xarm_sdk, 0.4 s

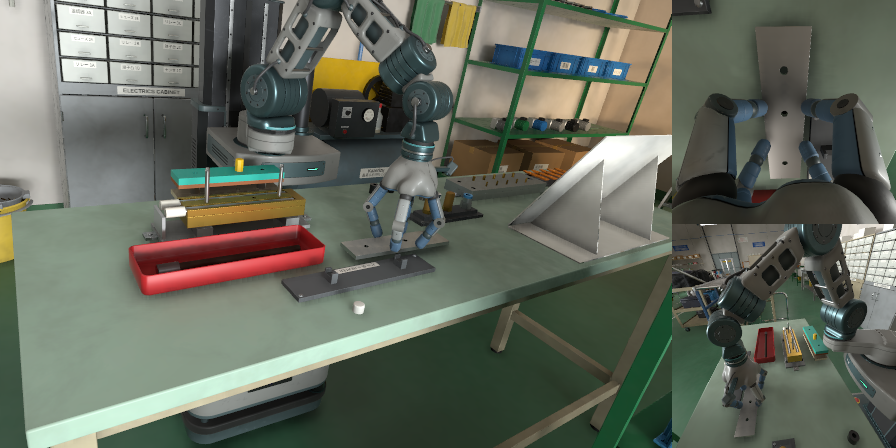R 565 89 31, 0 -1 -100, 71 -71 1, 68, tips 0 -42 157, 43 0 158, 0 45 157, -41 0 157. Base. Camera 1212 -486 404, -77 50 -40, 49 86 14
arm.set_servo_cartesian([565.0, 88.6, 31.4, 179.6, 0.2, 45.1])
arm.set_gripper_position(360)
arm.move_thumb(0.0, -42.4, 157.3)
arm.move_index(43.2, 0.0, 157.7)
arm.move_middle(0.0, 44.5, 156.6)
arm.move_ring(-41.4, 0.0, 157.4)
base.move(0.0, 0.0, 0.0)

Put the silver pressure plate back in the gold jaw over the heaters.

arm.set_servo_cartesian([562.0, 84.3, 104.6, 179.9, 0.1, 45.2])
arm.set_gripper_position(281)
arm.move_thumb(0.0, -20.4, 149.3)
arm.move_index(9.2, 0.0, 143.7)
arm.move_middle(0.0, 16.5, 146.6)
arm.move_ring(-9.4, 0.0, 144.4)
